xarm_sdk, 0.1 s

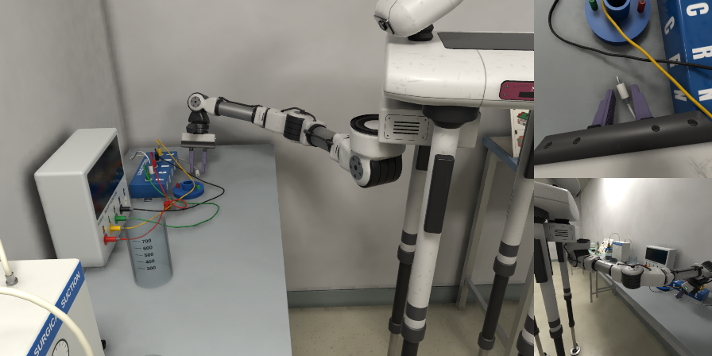R 819 -250 17, -4 42 -91, 96 28 9, 27. Base. Camera 254 1060 688, 21 -87 -45, -97 -23 -2
arm.set_servo_cartesian([819.1, -250.1, 16.8, 174.3, -24.5, 108.8])
arm.set_gripper_position(209)
base.move(0.0, 0.0, 0.0)

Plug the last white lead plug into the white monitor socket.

arm.set_servo_cartesian([819.1, -250.1, 17.0, 174.2, -24.5, 108.8])
arm.set_gripper_position(1)
